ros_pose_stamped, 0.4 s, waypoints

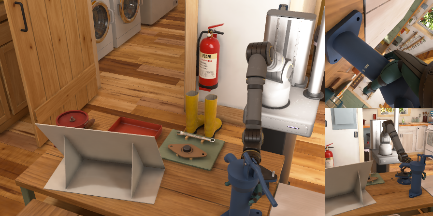R 698 19 125, 86 -44 -28, 42 90 -11, 81, tips 13 -11 103, 18 88 105, 4 90 105. Base. Camera 1649 198 1035, -77 -36 -53, -41 91 -2
pose: {position: {x: 0.6980, y: 0.0194, z: 0.1245}, orientation: {x: 0.141, y: 0.786, z: -0.175, w: 0.575}}
gripper: {position: 0.0806}
thumb: {thumb_x: 0.0126, thumb_y: -0.0107, thumb_z: 0.1031}
index: {index_x: 0.0179, index_y: 0.0876, index_z: 0.1048}
middle: {middle_x: 0.0035, middle_y: 0.0898, middle_z: 0.1051}
base: {forward: 0.0000, left: 0.0000, turn_left: 0.000}

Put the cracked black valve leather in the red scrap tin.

pose: {position: {x: 0.6322, y: 0.0394, z: 0.1332}, orientation: {x: 0.203, y: 0.822, z: -0.144, w: 0.513}}
thumb: {thumb_x: 0.0124, thumb_y: -0.0116, thumb_z: 0.1030}
index: {index_x: 0.0177, index_y: 0.0891, index_z: 0.1046}
middle: {middle_x: 0.0036, middle_y: 0.0894, middle_z: 0.1048}
base: {forward: 0.0001, left: 0.0000, turn_left: 0.000}
